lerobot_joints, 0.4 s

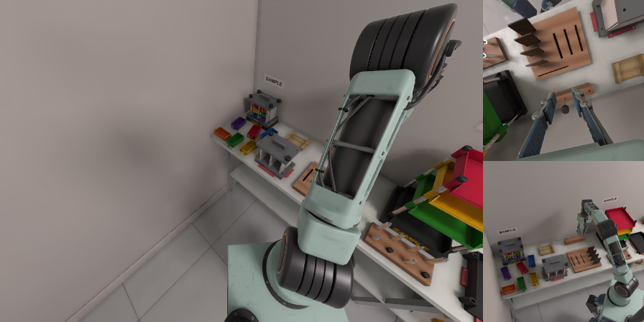R joints 21 37 -35 83 21 68 -8, 426 -383 175, -1 0 -100, 78 63 -1, 38. Torso joints 338. Base. Camera -5 131 646, 63 -3 -78, -6 -100 0
{"j1.pos": 21.0, "j2.pos": 36.8, "j3.pos": -34.8, "j4.pos": 82.9, "j5.pos": 21.3, "j6.pos": 67.5, "j7.pos": -7.8, "grip.pos": 27, "t1.pos": 338.1, "forward.pos": 0.0, "left.pos": 0.0, "turn_left.pos": 0.0}

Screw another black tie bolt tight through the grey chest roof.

{"j1.pos": 28.7, "j2.pos": 46.6, "j3.pos": -32.0, "j4.pos": 66.5, "j5.pos": 23.3, "j6.pos": 73.0, "j7.pos": -11.3, "grip.pos": 27, "t1.pos": 338.1, "forward.pos": 0.1, "left.pos": 0.0, "turn_left.pos": 0.0}
